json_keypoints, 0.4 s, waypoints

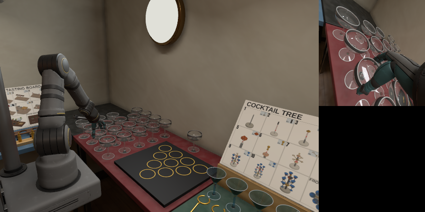R 361 325 919, 0 0 -100, 83 56 0, 81, tips 13 -8 103, 18 87 105, 3 85 105. Base. Camera -96 -742 1447, 61 73 -31, 77 -64 2
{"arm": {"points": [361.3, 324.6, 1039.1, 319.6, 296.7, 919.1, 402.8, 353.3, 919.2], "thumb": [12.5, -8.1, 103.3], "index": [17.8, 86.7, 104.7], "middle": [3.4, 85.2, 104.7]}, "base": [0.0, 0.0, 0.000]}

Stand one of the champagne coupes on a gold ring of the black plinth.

{"arm": {"points": [361.4, 324.9, 1039.4, 326.9, 301.8, 919.3, 395.8, 348.6, 919.4], "thumb": [13.4, 15.8, 105.2], "index": [16.8, 67.6, 107.5], "middle": [3.4, 74.6, 105.2]}, "base": [0.0, -0.1, -0.001]}
